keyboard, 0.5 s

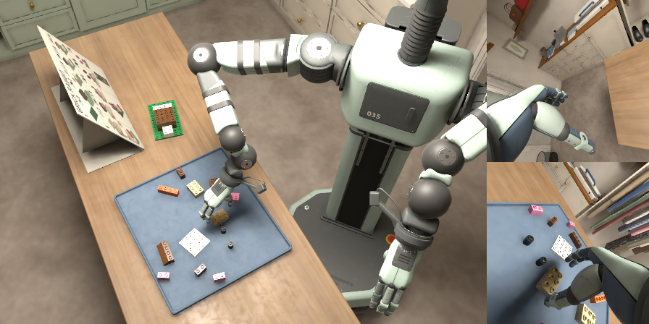R -66 1223 688, -1 100 1, -80 0 -60, 67, tips 13 0 105, 20 80 105, 5 79 105, -8 34 56. L 269 890 345, 0 100 0, 41 0 91, 81, tips 13 10 103, 18 -89 104, 3 -89 105, -11 -90 102. Base. Camera 1280, 0 82 58, 100 0 0

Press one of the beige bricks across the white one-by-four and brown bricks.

R> f26 x15 thumb 0 7 0 index 0 -9 1 middle 0 -8 0
